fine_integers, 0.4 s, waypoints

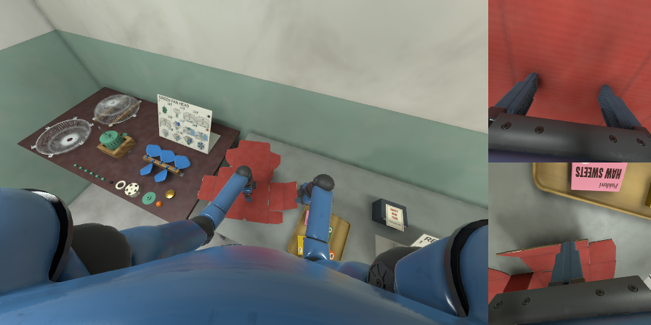R 401 -256 98, 1 17 -99, -100 7 0, 0. L 466 -8 17, -1 -17 -99, 100 -6 0, 94. Base. Camera 96 4 911, 54 4 -84, 7 -100 0
40088,-25593,9828,-20545,21991,1769,0,46563,-773,1688,21978,20676,-1898,9383,0,0,0

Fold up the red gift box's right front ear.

33909,-21912,5669,-21273,22782,429,0,46556,-735,684,22015,20569,-1950,9392,3,-1,-5
